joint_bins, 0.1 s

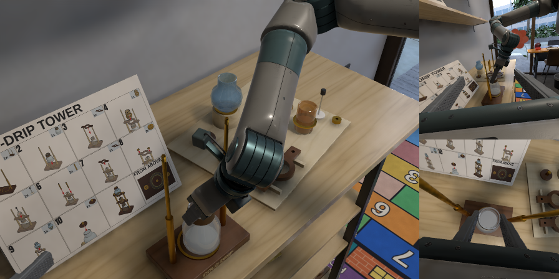R joints 83 2 -113 109 -129 86 124, 533 66 944, 46 -7 -88, -14 -99 1, 54. L joints -2 67 -7 97 152 -69 86, 484 358 1112, 19 -98 -10, -98 -19 0, 128. Torso joints 839. Camera 189 480 1611, 46 -59 -67, -78 -62 1

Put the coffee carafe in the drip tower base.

128 128 128 128 128 128 128 88 128 128 128 128 128 128 128 255 128
